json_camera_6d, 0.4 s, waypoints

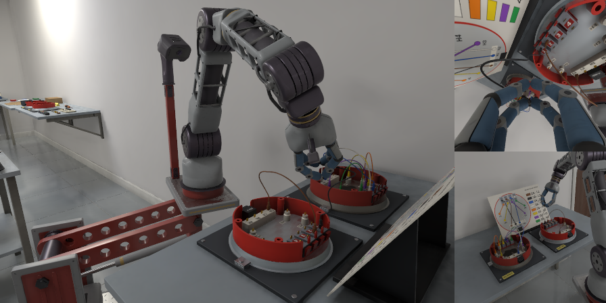R 203 34 654, 38 65 65, -92 23 31, 0, tips 18 -8 147, 18 8 146, -18 6 146, -18 -8 147. Base. Camera 414, -2 -96 -27
{"arm": {"position": [0.203, 0.034, 0.654], "rotation": [-0.047, 0.720, -0.693, -0.923, 0.234, 0.306], "gripper": 0.000, "thumb": [0.018, -0.008, 0.147], "index": [0.018, 0.008, 0.146], "middle": [-0.018, 0.006, 0.146], "ring": [-0.018, -0.008, 0.147]}, "base": [0.000, 0.000, 0.000]}

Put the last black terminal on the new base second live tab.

{"arm": {"position": [0.176, 0.012, 0.670], "rotation": [0.455, 0.479, -0.751, -0.787, 0.610, -0.089], "gripper": 0.000, "thumb": [0.018, -0.008, 0.147], "index": [0.018, 0.008, 0.146], "middle": [-0.018, -0.045, 0.094], "ring": [-0.018, 0.045, 0.094]}, "base": [0.000, 0.000, 0.000]}
